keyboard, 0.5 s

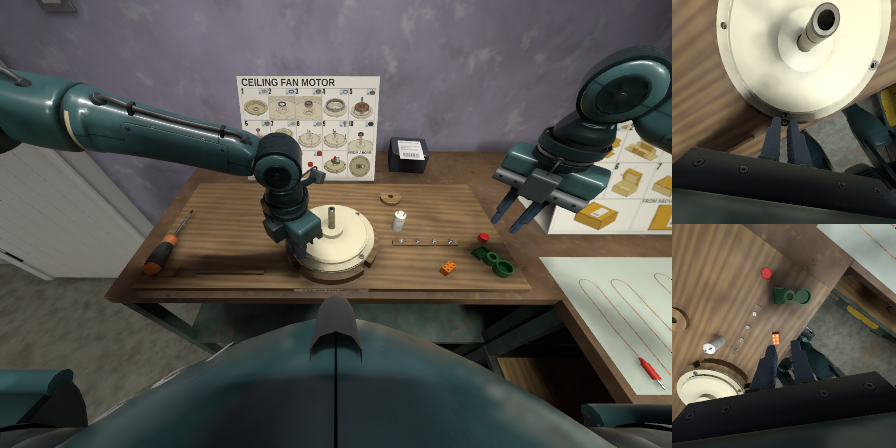R 299 287 265, 0 100 0, 70 0 -72, 20. L -78 379 268, 0 100 1, 71 1 -71, 10. Base. Head 0 48. Camera 464, 0 74 67, 100 0 0

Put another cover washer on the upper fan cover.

L> f19 x10
